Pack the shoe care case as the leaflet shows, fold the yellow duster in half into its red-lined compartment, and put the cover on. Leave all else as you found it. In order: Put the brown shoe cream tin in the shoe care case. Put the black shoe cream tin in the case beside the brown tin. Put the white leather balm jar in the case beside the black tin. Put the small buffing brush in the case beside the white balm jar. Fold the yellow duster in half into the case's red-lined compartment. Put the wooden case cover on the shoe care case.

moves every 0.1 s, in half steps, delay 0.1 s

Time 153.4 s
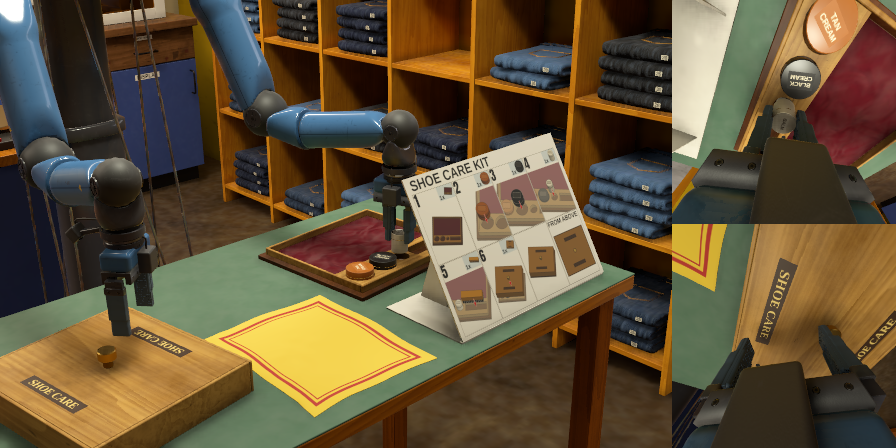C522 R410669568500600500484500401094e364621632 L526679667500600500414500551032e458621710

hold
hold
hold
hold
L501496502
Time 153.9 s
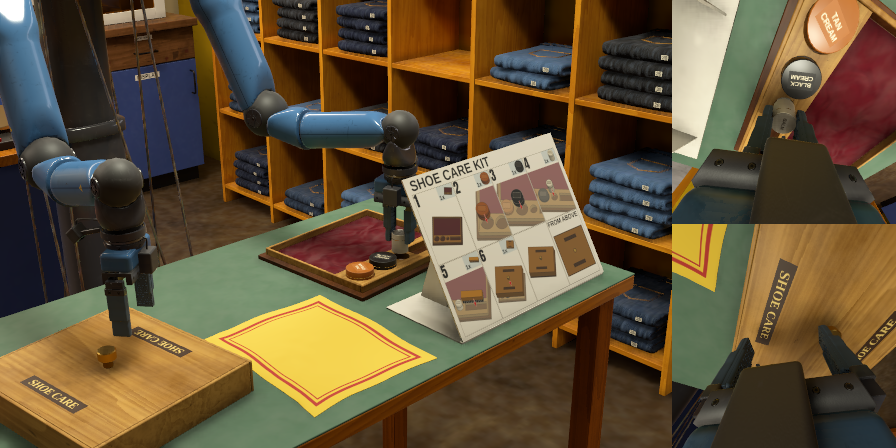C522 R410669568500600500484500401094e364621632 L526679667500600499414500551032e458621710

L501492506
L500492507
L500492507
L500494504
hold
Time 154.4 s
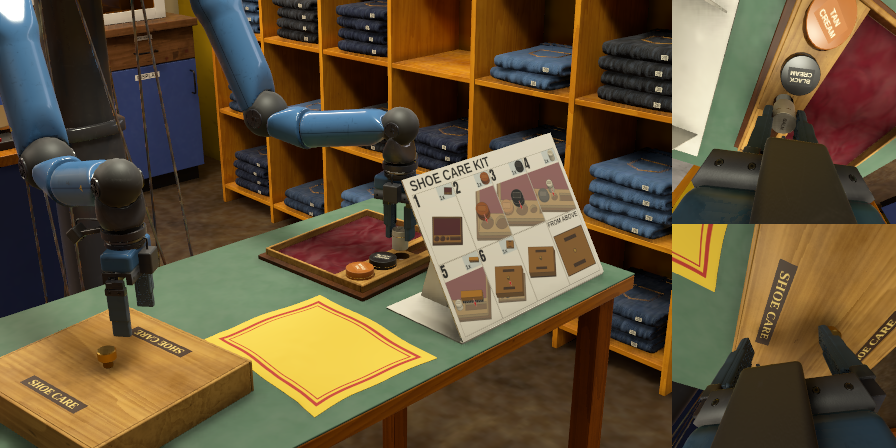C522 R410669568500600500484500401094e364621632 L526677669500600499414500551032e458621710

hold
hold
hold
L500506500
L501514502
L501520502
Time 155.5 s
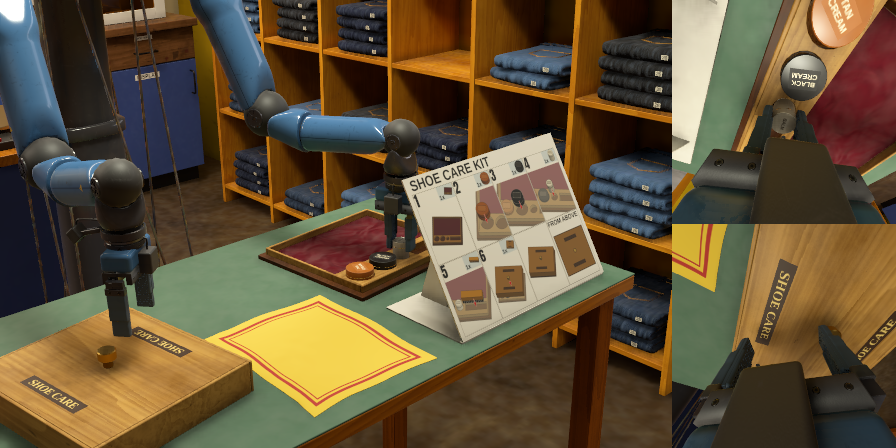C522 R410669568500600500484500401094e364621632 L526685669500600500414500551032e458621710

L500508500
hold
hold
L498500501500500500518
hold
L500500500
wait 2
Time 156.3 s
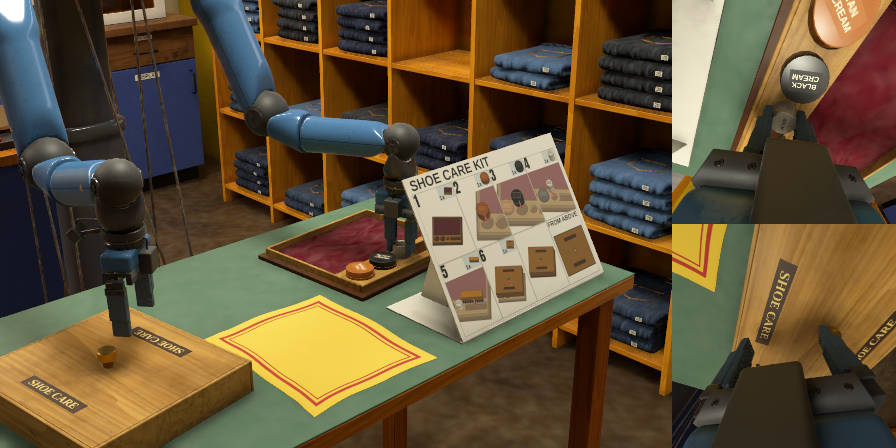C522 R410669568500600500484500401094e364621632 L526686669500600500414500551038e458621710

hold
hold
hold
L500492500
L499476503
L505462516500496500500
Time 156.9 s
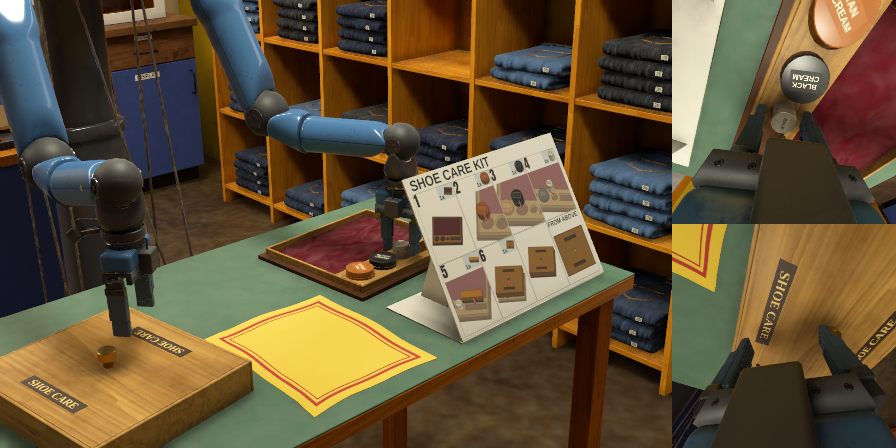C522 R410669568500600500484500401094e364621632 L526684669500600500414500551050e458621710

L513454539500490500500
L519460556500482500514
L521474564500472500500
L522486566501466502500
L522492566501464502500
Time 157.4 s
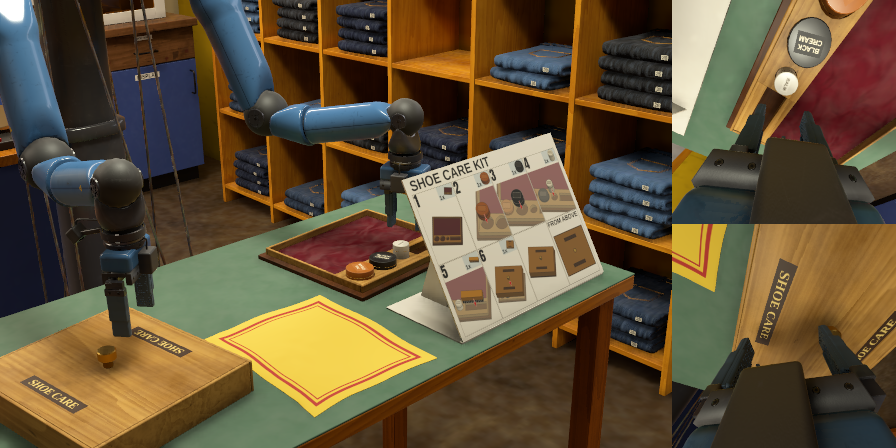C522 R410669568500600500484500401094e364621632 L531675682500600499406500535064e458622715

L524494565502466499500
L522496566502466499500
L521496564500464500500
L522496566500464500500
L522498566500466500500
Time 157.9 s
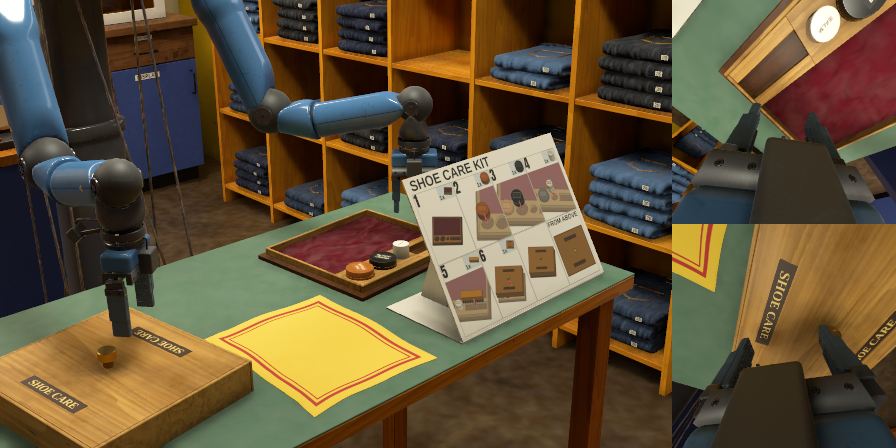C522 R410669568500600500484500401094e364621632 L537674700500600499400500502064e460622721

L522498566500466500500
L524498565502464499500
L524500565502464499500
L522500566500466500500
L522500566500466500500
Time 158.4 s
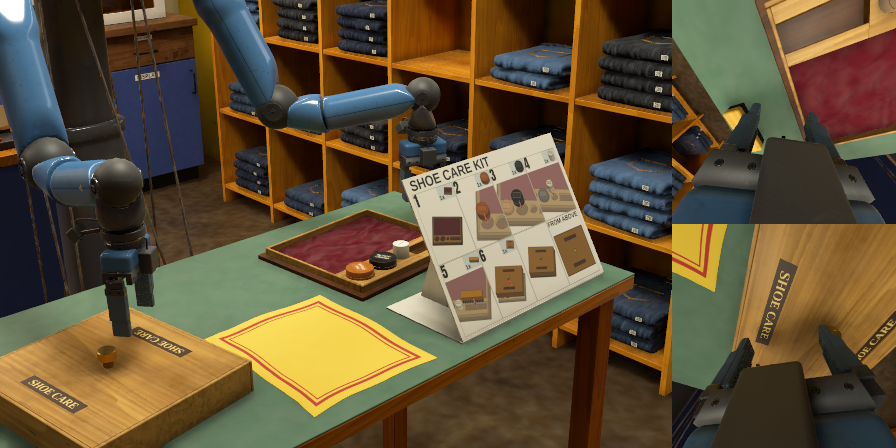C522 R410669568500600500484500401094e364621632 L543674718500600500405500468064e464621726

L522502566500466500500
L522502566502466499500
L522506566503466501500
L524510569500468500500
L520516558500476500500
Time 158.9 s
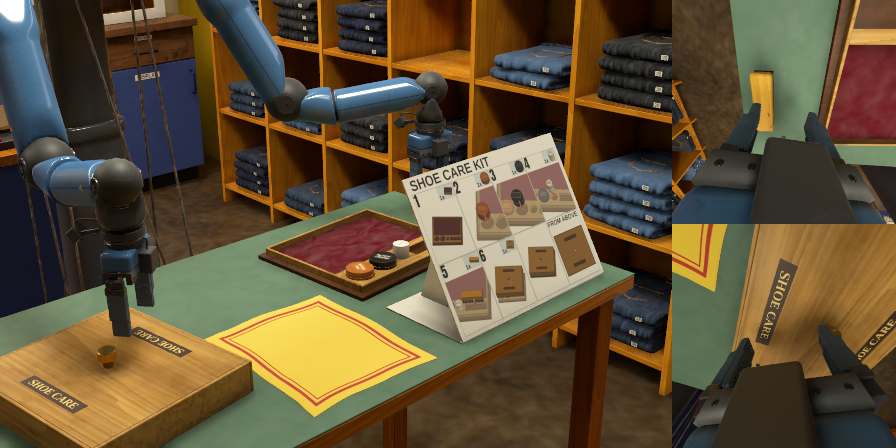C522 R410669568500600500484500401094e364621632 L549675736500600500420500440064e470617733

L511522535500486500500
L504520514
L502508503
hold
L500498500
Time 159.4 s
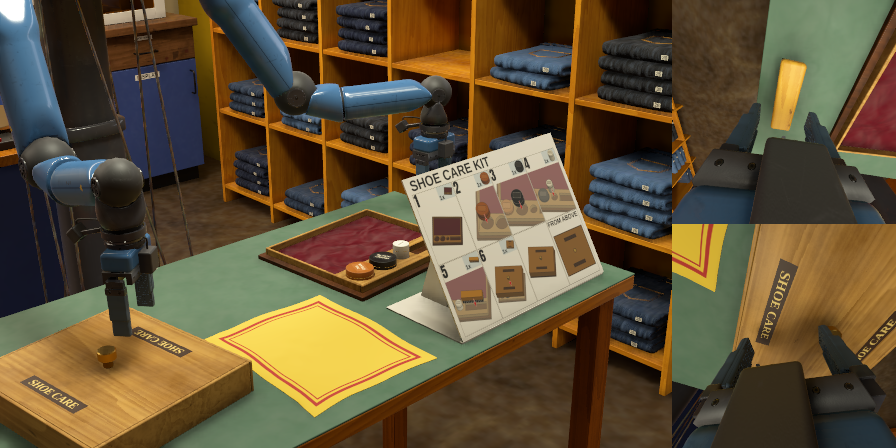C522 R410669568500600500484500401094e364621632 L552679743500600500426499432064e473616734

hold
hold
L501508497
L500518496
L500532496
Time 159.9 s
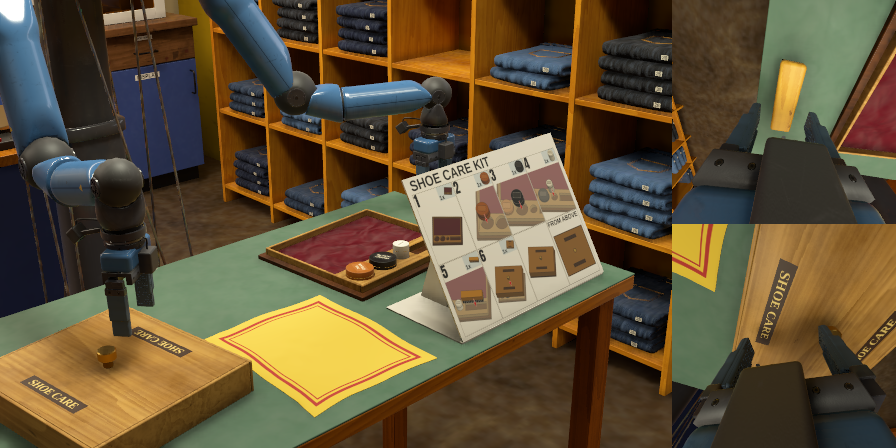C522 R410669568500600500484500401094e364621632 L552681743500600500426500433064e473616734

L498542497
L499536498
L500524500
hold
L500502500
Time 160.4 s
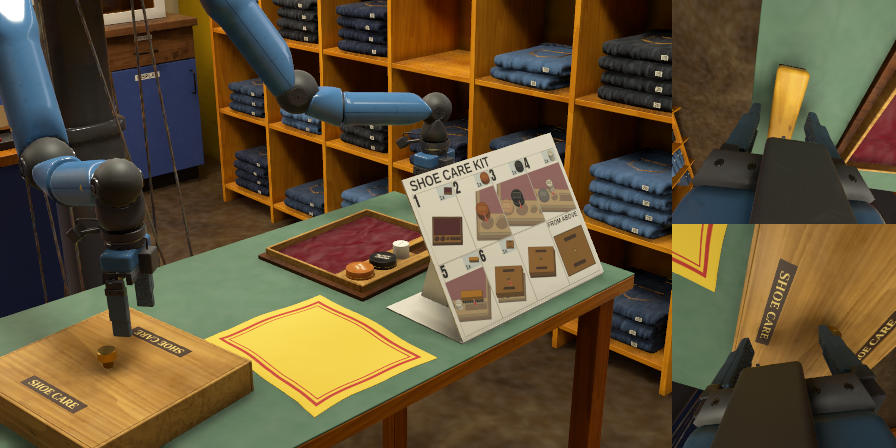C522 R410669568500600500484500401094e364621632 L552689742500600500426500433064e474615734

L500500500500500500460
L500500500500500500460
L500498500500500500460
hold
L498500501500500500460
L498500501500500500463
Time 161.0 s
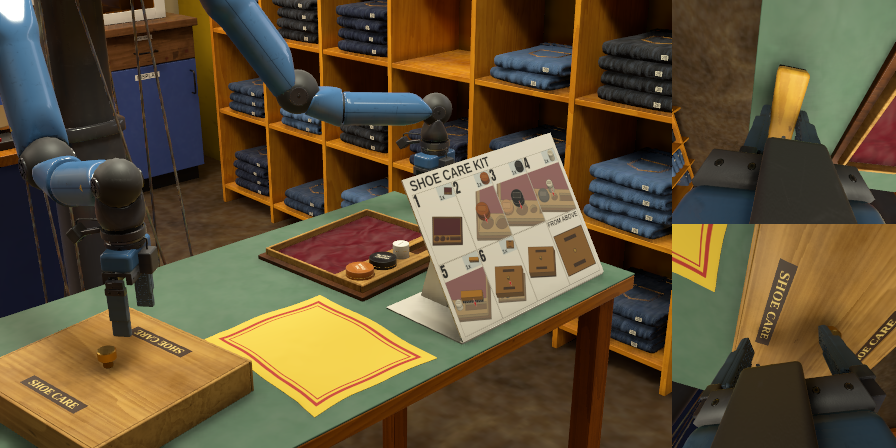C522 R410669568500600500484500401094e364621632 L552689742500600500426500433035e474615734

hold
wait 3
L500486496
L497472488500498500500
L495462471500490500500
L490460455500480500500
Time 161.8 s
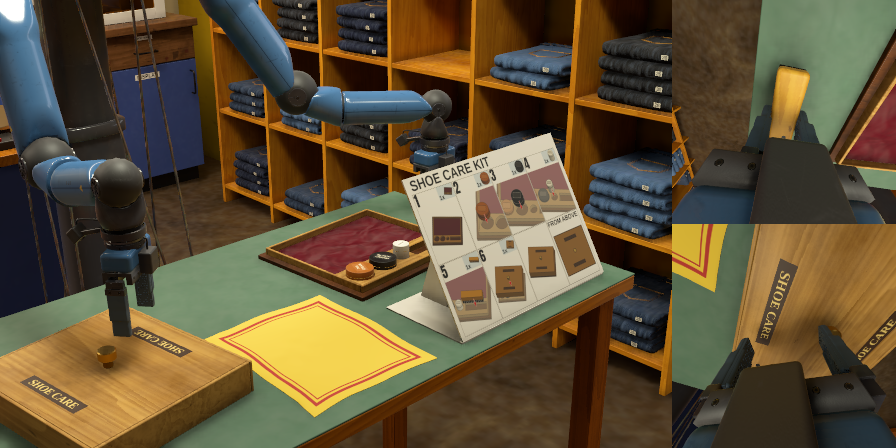C522 R410669568500600500484500401094e364621632 L551685741500600500427500431035e472617733

L491468452500472500500
L491480457500468500500
L493486460500466500500
L493488460500464500500
L494490462500464500500
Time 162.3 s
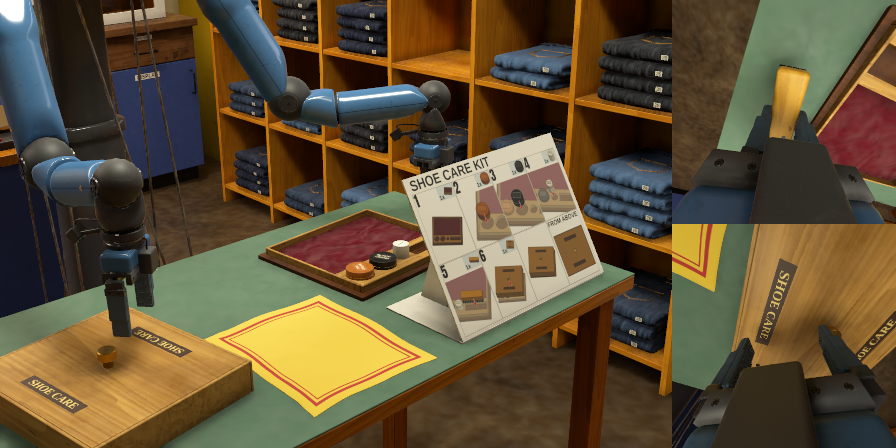C522 R410669568500600500484500401094e364621632 L549678728500600500450500413035e469618728

L491490461500466500500
L490492459498466501500
L491494461498466501500
L493494460500466500500
L493494460500464500500
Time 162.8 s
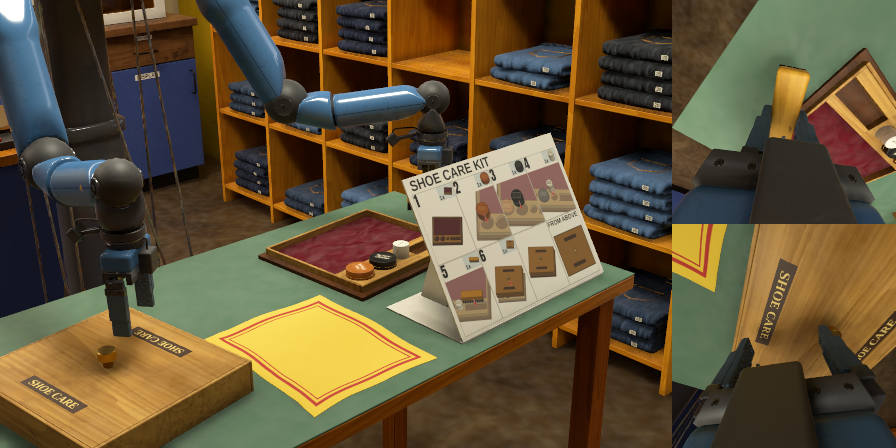C522 R410669568500600500484500401094e364621632 L547676717500600500481500402035e468619725

L492496458499464498500
L492496458499466498500
L490496459500466500500
L492498458498464501500
L493498460498464501500
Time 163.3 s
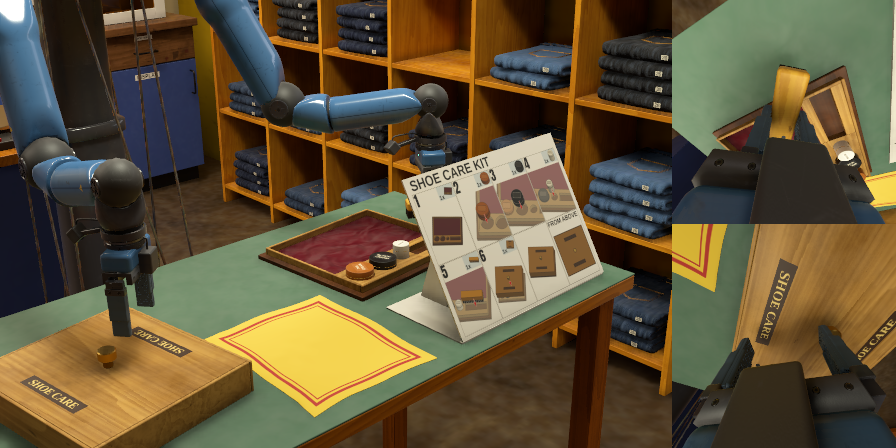C522 R410669568500600500484500401094e364621632 L545675706500600500515500401035e466619721

L493498460500466500500
L493500460500466500500
L493502460500464500500
L490502459500464500500
L490504459499466498500
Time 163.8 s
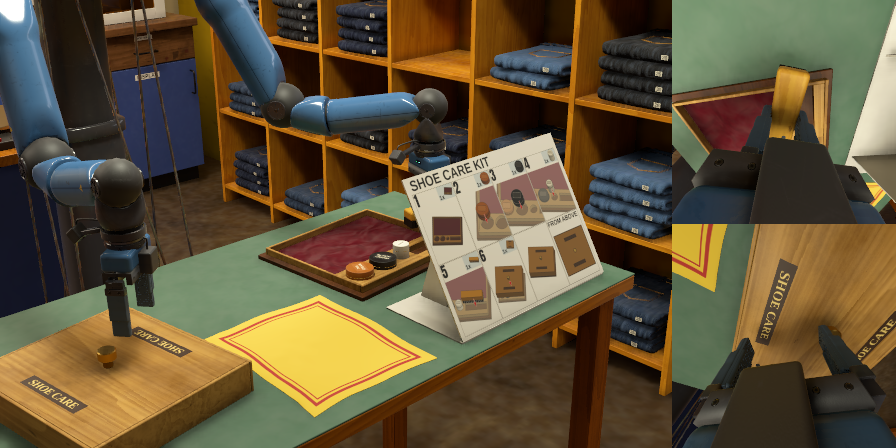C522 R410669568500600500484500401094e364621632 L543676694500600500548500412035e466619717

L492506458499468498500
L492510458500470500500
L493512465500478500500
L494516473498488501500
L496510486
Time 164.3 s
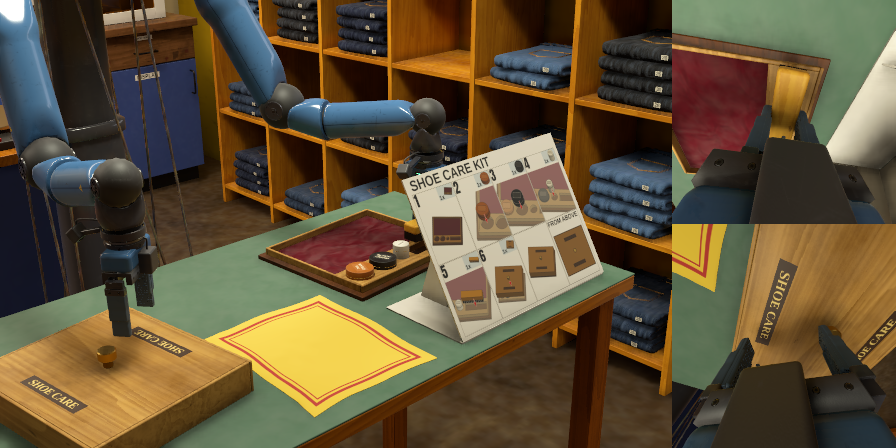C522 R410669568500600500484500401094e364621632 L541679684500600500569500427035e467618713

hold
L500498500
hold
L500498500502498499500
hold
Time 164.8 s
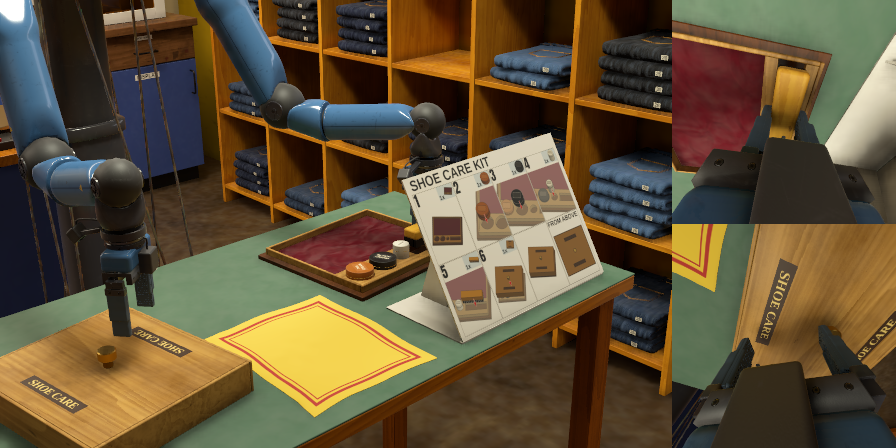C522 R410669568500600500484500401094e364621632 L541680683500600499569500428035e467618713

L500500500500500500500
hold
hold
L501504502
L501510502
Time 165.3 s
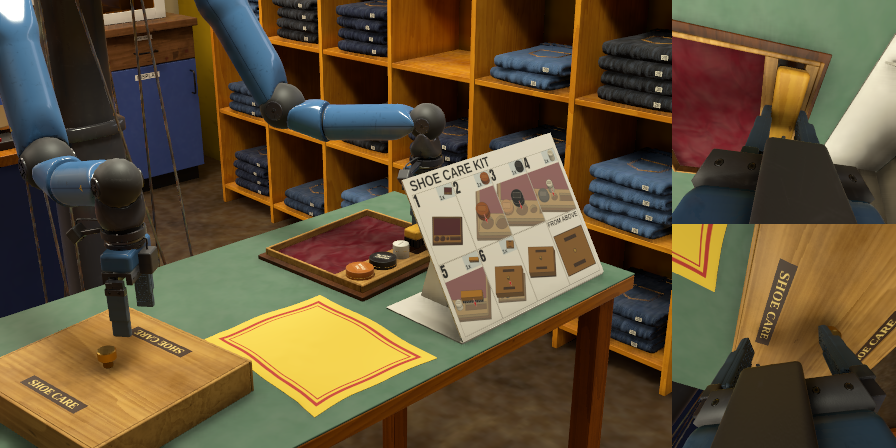C522 R410669568500600500484500401094e364621632 L541680683500600500570500428035e467618713

L500514500500502500500
L500516500
L500516500
L500518500
L500514500
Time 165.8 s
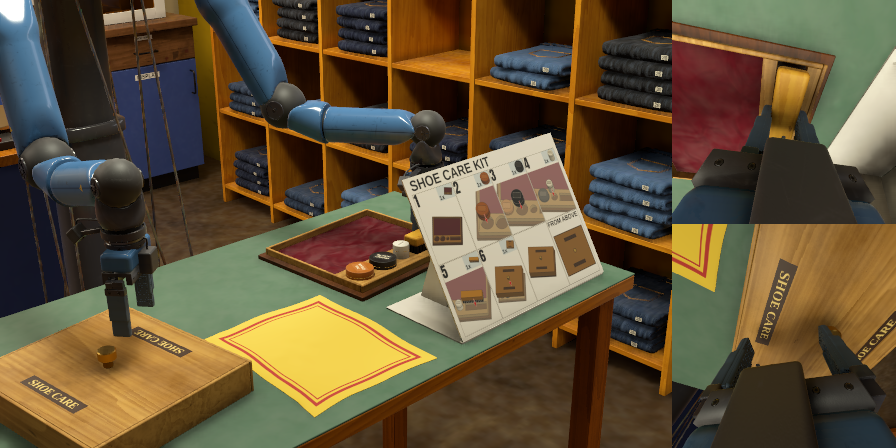C522 R410669568500600500484500401094e364621632 L541684683500600500569500428035e467617713

L500512500
L500506500
hold
hold
L498502501500500500517
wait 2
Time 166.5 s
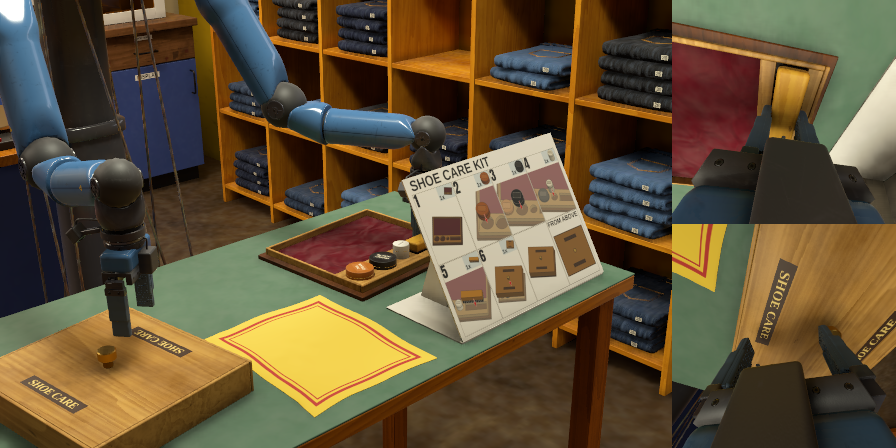C522 R410669568500600500484500401094e364621632 L541686683500600500569500428035e467617713

hold
L500500500
hold
R504494502 L498490497
R509484508498498501500 L493478492
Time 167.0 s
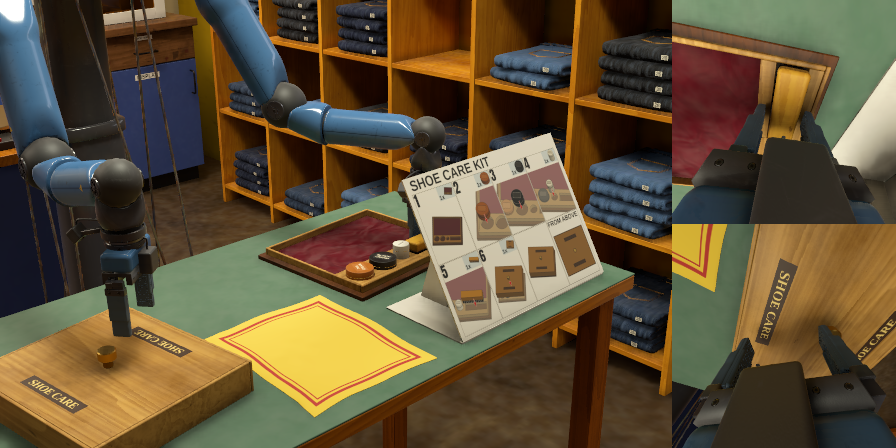C522 R410669568500600500484500401094e364621632 L541686683500600500569500428052e467617713

R518472515495490499500 L484460481499502498500
R528458521493482495500 L473438465498502497500
R536446526489476493500 L461426453496504493500
R539440528488472491500 L457422446495506491500
R540442530488472491500 L456420444493506492500
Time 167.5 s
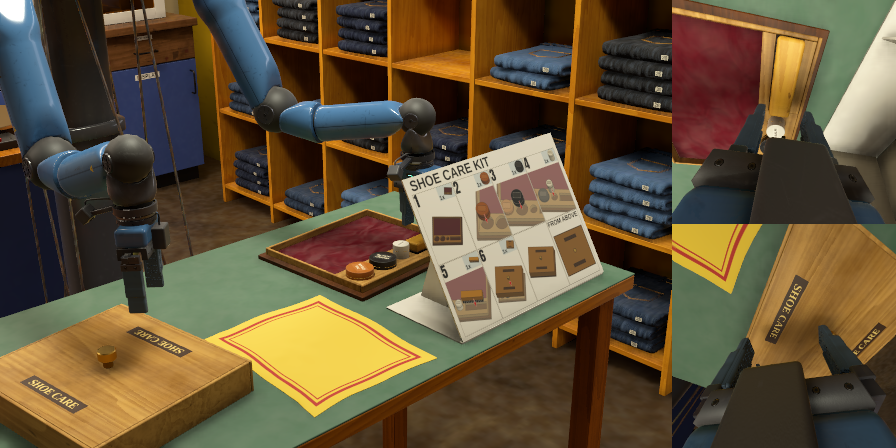C522 R418658574505600493498493400094e365622636 L534671674504600498567495426052e460621711

R539444528490474490500 L459420445492506491500
R535454524493480492500 L459422445492508491500
R525466515495488496500 L459424445493508492500
R514480508 L465436456494504494500
R505494504 L476456470496502498500
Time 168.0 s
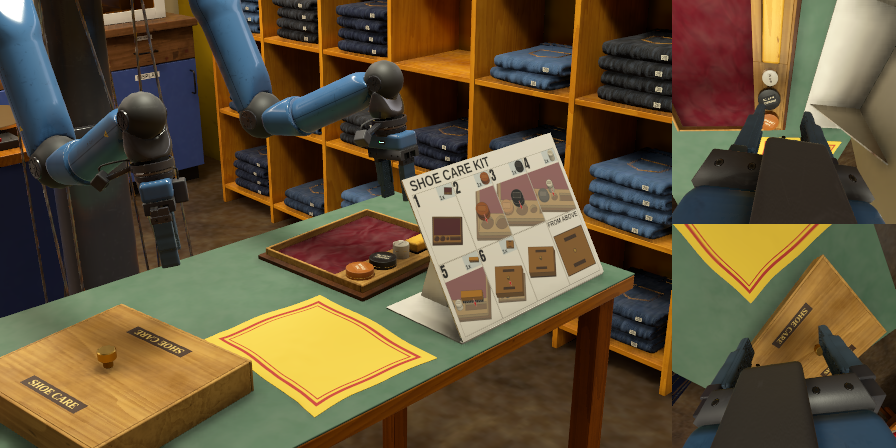C522 R427645580513598487516485403094e367622638 L523650659513599490561485423052e455621708

L487476482
L496490493
L500498500500500500500
hold
hold
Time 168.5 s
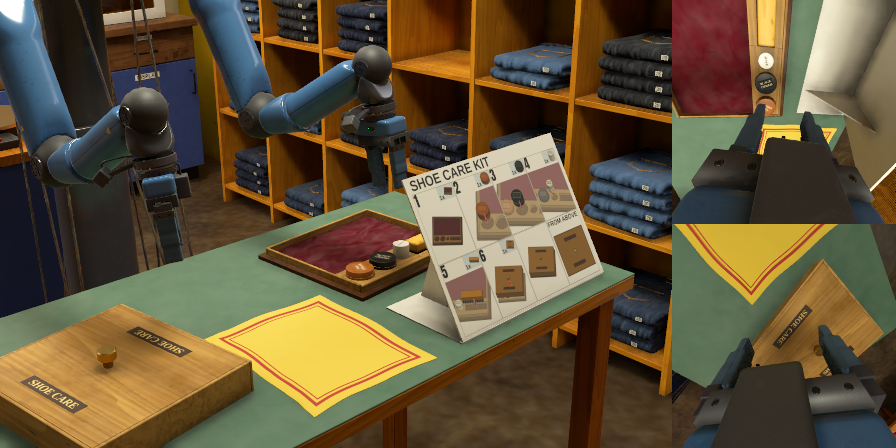C522 R427645580513598487516485402094e367622638 L520645656513599490561483422052e455621707

R498502501 L500504500
R500512500e500514500 L499514498e498514501
R500526500e502530499 L500526500e500530500
R500540500e500540500 L500540500e498542501
R500548500e497542502 L500548500e497544502
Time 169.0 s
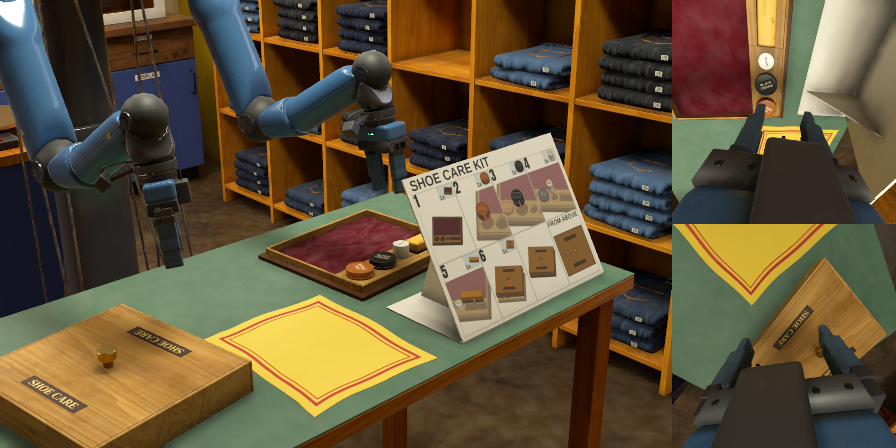C522 R427650580513598487516485402094e367628638 L520650656513599489561483422052e455627707

R500552500e497542502 L500552500e495544503
R500544500e498542501 L500544500e498542501
R500538500e500540500 L498538501e500540500
R500536500e500540500 L500536500e500540500
R500540500e500540500 L500538500e500540500
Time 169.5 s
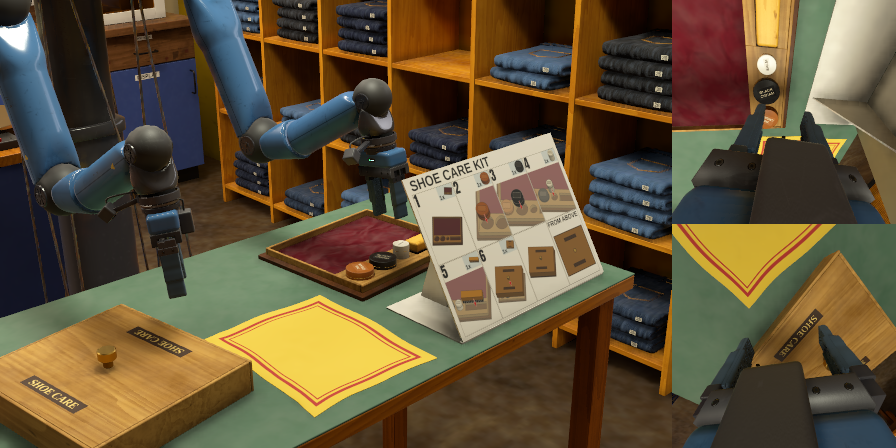C522 R427663580513598487516485402094e367639638 L520663656513599490561483422052e455638707

R500538500e500540500 L500538500e500540500
R500538500e500540500 L500540500e498540501
R500538500e500540500 L500538500e500540500
R498536501e500540500 L498534501e500540500
R498528501e502538496 L500526500e503538498
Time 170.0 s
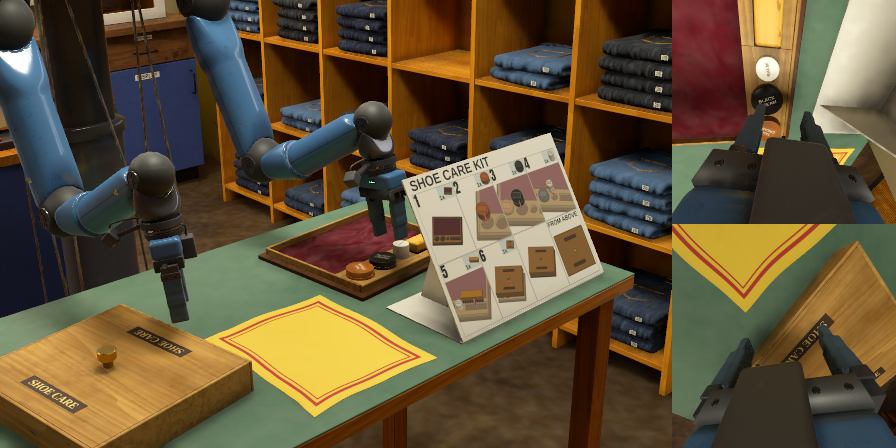C522 R427674580513598487516485402094e367650638 L520674656513599490561483422052e455649707

R500514500e502526496 L500514500e503526498
hold
hold
hold
hold
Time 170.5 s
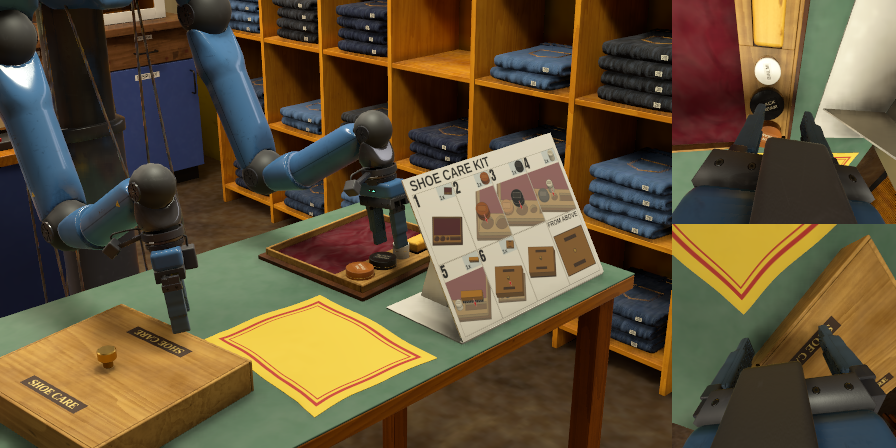C522 R427676580513598487516485402094e367653637 L520676655513599489561483422052e455652706

R502500499 L500498500
R511496496500498500500 L500486500498500497500
R525490492501494502500 L501466497493500492500
R548490486505486504500 L501442495487500485500
R565494481506476506464 L500420493481500476506
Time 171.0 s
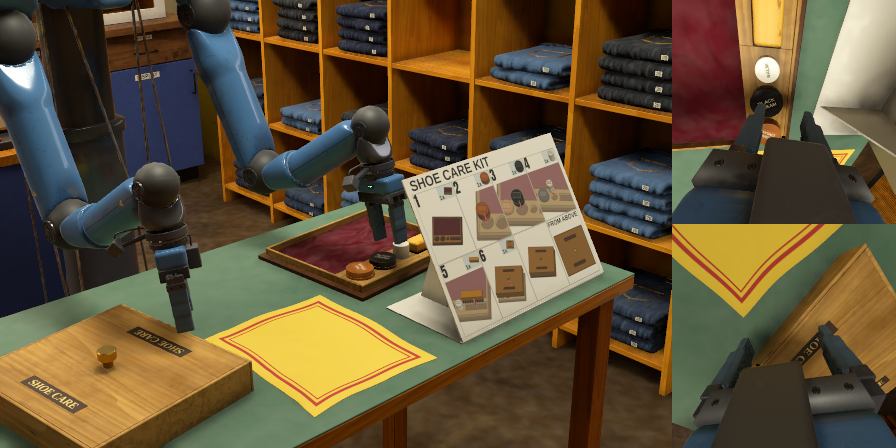C522 R431675579513599488520486403094e373651634 L520671655518597486560478423052e455653707

R576502476507470508500 L496410489478500474500
R580508474506468510500 L494404485478500474500
R578512475506468510500 L486402480476500475500
R576520476505470509500 L479402475474502476500
R569532479503470510500 L470404469474502476500
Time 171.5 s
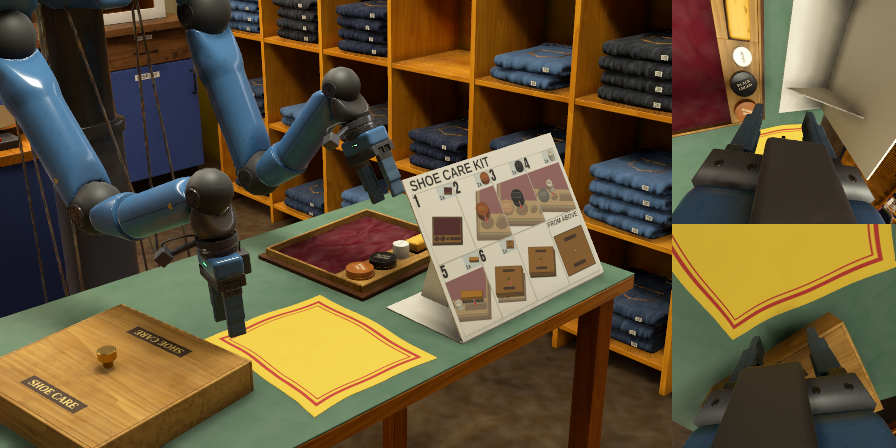C522 R452677572505600498547495412058e391636622 L518645651541585466551448431058e452653706

R556542481502472508500 L463404464474502478500
R535540489500482504500 L453412455475504485500
R515530494501492502500 L447422445476506491500
R503518498 L445440430484506500500
L447462417491506508500
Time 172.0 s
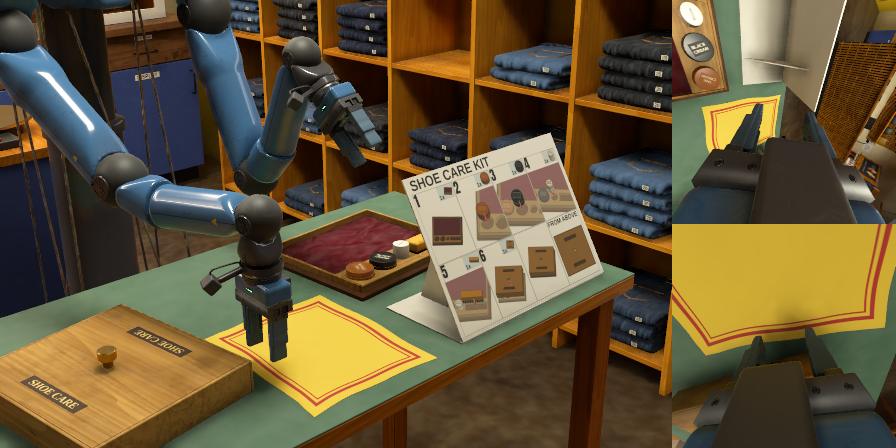C522 R463686569500600501562501422058e400625617 L506621638551568447539427444058e452651697

L461496409500506516500
L481526407508504521500
L498550418516504523500
L507566433523502524500
L511574447527500523500
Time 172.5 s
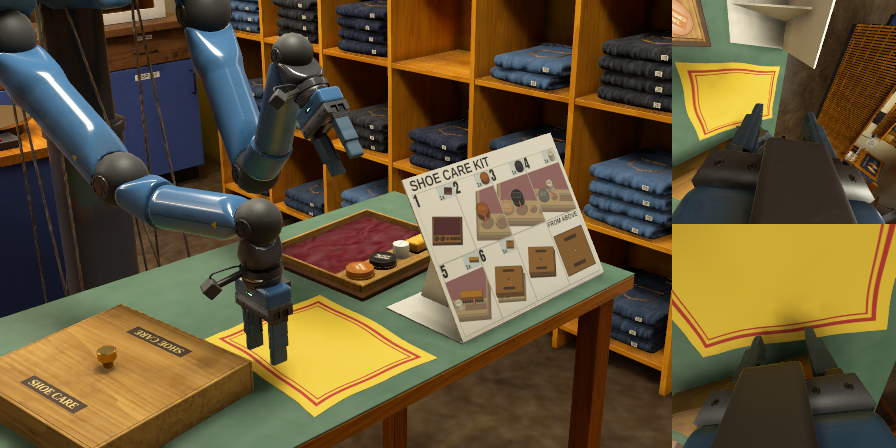C522 R463687569500600500562500421058e400625617 L500626614536579450549438438058e454643684

L511578459529500522500
L511580471529500522500
L510580478529500522500
L508576482531500521500
L506572487530500520500
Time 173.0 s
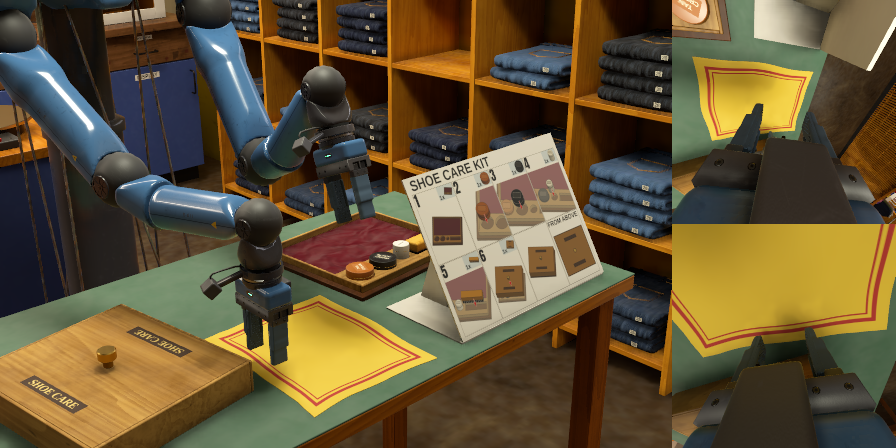C522 R463687569500600500562500421058e400625617 L502647605517595475559470425058e459635675

L504566491529500518500
L501562495527500519500
L501572495520500514500
L505586493511500507500
L503596494
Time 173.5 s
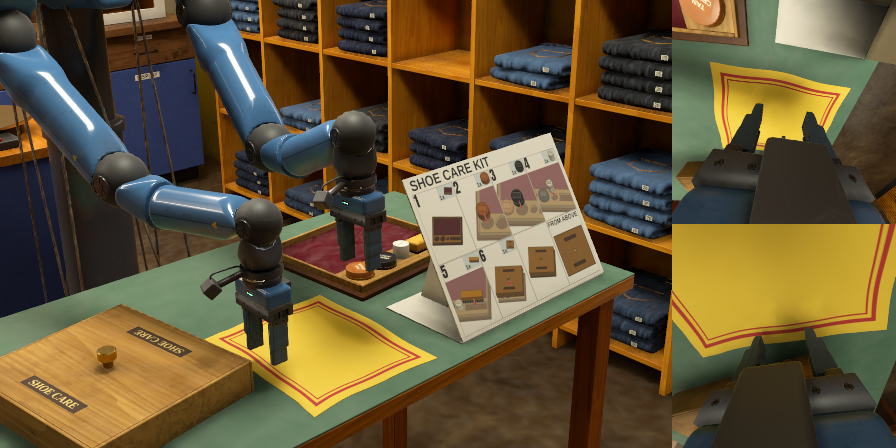C522 R463687569500600500562500421058e400625617 L503668602501600499562498422058e463627669

L501592495501500502500
L501572497
L502544499
L500520500
hold
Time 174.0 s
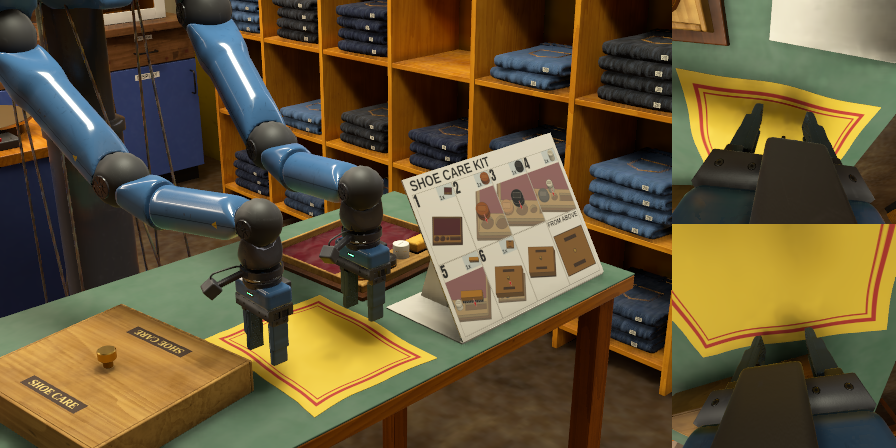C522 R463687569500600500562500421058e400625617 L504687601500600501562501422058e463627669

hold
L500500500
hold
hold
hold
R503506501 L502504503
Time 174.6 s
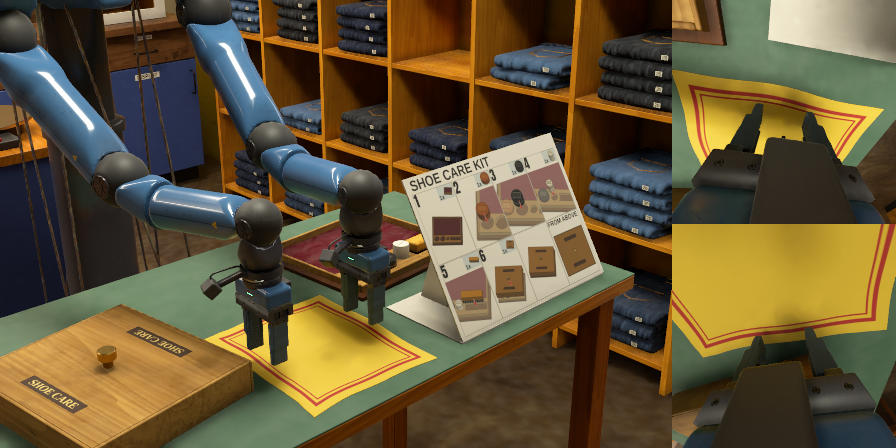C522 R463687569500600500562500421058e400625617 L504687601500600500562500422058e463627669

R506512503 L503512505
R506524503 L505524504
R504532502 L505530504
R503528501 L502526503
R503518501 L500518500
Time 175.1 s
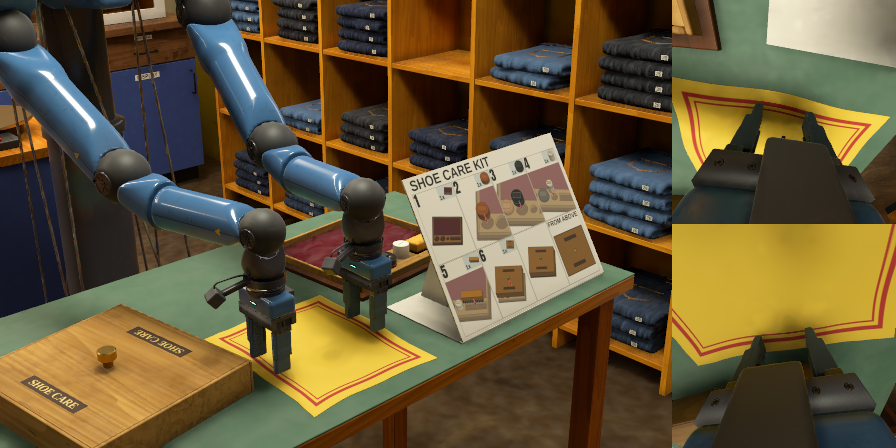C522 R464693569500600501562501421058e401623617 L505693602500600500562500422058e463627670

L500508500
R498506501
hold
hold
R498506501500500500490 L500504500500500500490
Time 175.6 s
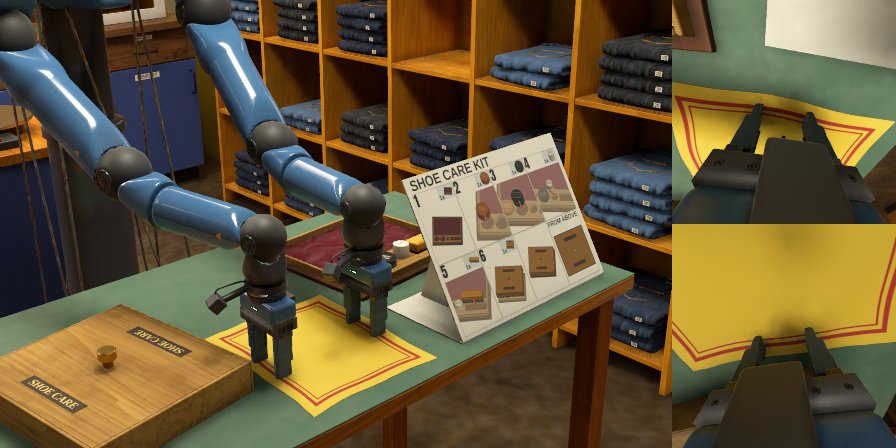C522 R464694569500600500562500421058e402622617 L505694602500600500562500422058e463627669

R498506501500500500490 L500504500500500500490
R499506503500500500490 L500504500500500500490
hold
R500506500500498500490
R500506500500498500490 L500504500500500500490
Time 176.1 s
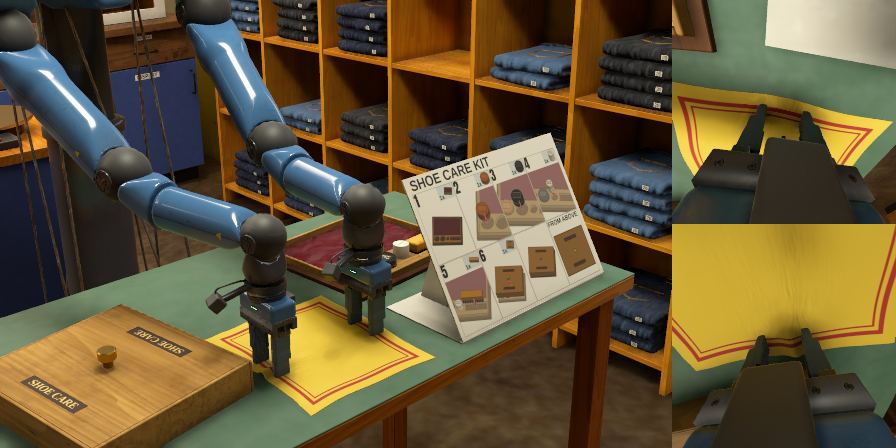C522 R464694570500600500562500422044e401623617 L505694602500600500562500422048e463627669

R500506500500500500490 L500504500500500500490
R500506500500500500490 L500504500500500500490
R500506500500500500490
R500506500500500500490 L500504500500500500490
R499506498500500500490 L502504499500500500490
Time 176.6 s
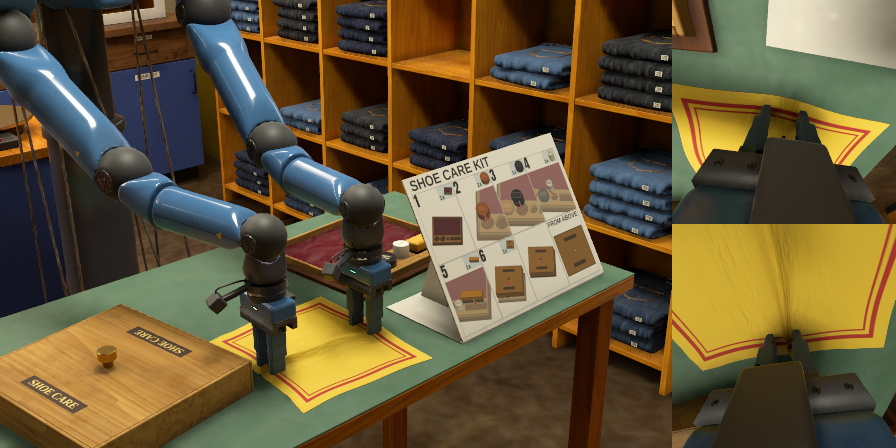C522 R464694570500600500562500422020e401623617 L505694602500600500562500422038e463627670

R499506498500500500490 L501504497501500502490
R500506500502500499492 L502504499500500500490
R498506501502500499495 L500504500500500500490
R498506501 L498504501500500500490
L500504500500500500490
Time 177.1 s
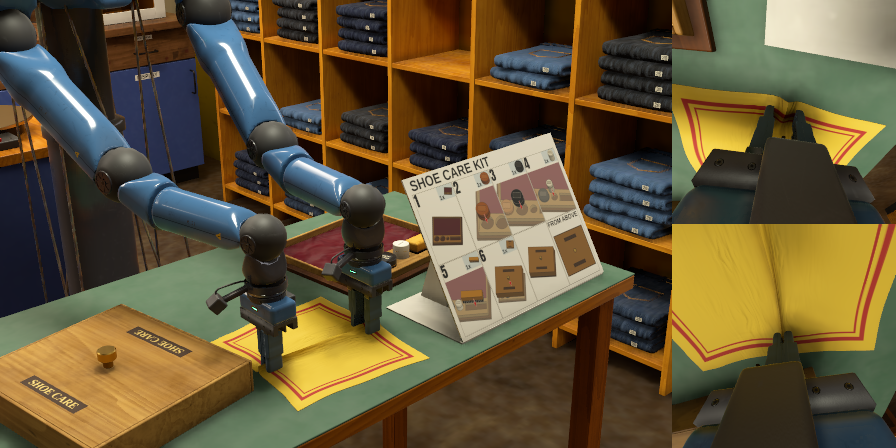C522 R465694569501600500562499422003e401623617 L505694602500600500562500422029e463627669

L500504500500500500490
L500504500500500500491
R497506502501500502500 L500504500500500500491
L500504500501500502491
hold
L501504502500500500494
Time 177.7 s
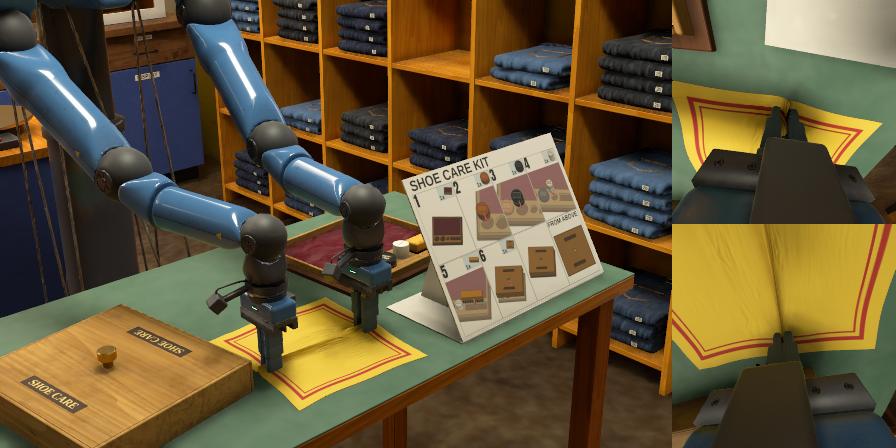C522 R465694569500600500562499422003e401623617 L505694602500600500562500422010e463627669

L501504502500500500495
L501504502500500500495
hold
hold
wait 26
R497496502 L500494500
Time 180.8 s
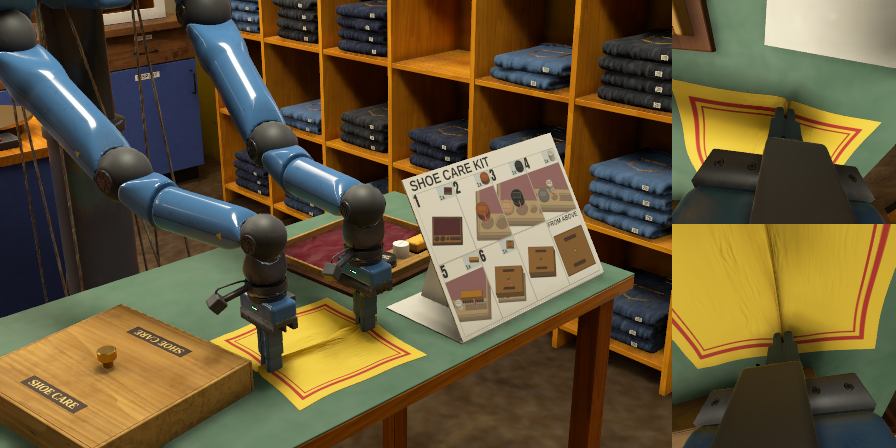C522 R465694569500600500562499422003e401623617 L505694602500600500562500421003e463627669

R497482502 L498480501
R498456501 L498454501
R498434501496500498500 L499434503496500498500
R498422504488500491500 L498422504488500491500
R494416506482500485500 L494416506482500485500
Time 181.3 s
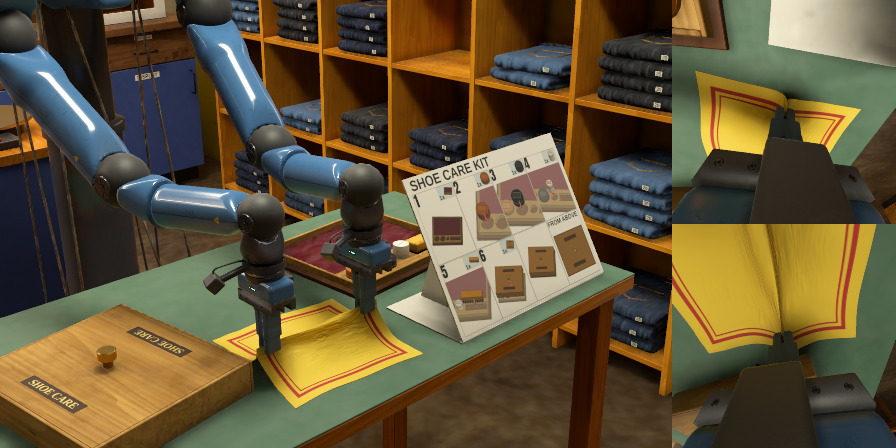C522 R464681569503600496562495422003e398628620 L505680602503600496562495422003e461631672

R491410508478500483500 L492410509478500483500
R488404511475500480500 L488404511475500480500
R482402517472500479500 L482404517474500478500
R476404523472500479500 L476406523474500478500
R469420530476500482500 L470420529476500482500
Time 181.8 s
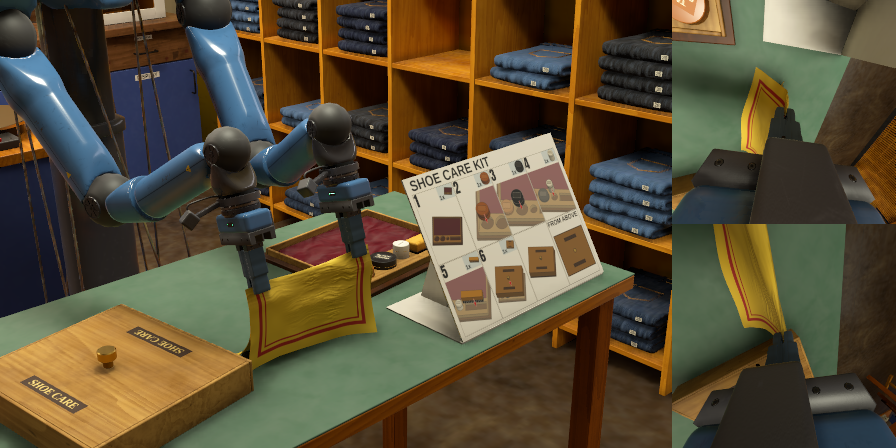C522 R460655573522594472558465427003e390640629 L501655606522594472558465426003e454641681

R464440533479500484500 L464440533479500484500
R466464529487502489500 L467464531487500489500
R475482521 L476482523
R488496511497500499500 L488494511499498498500
R498500504 L497500502
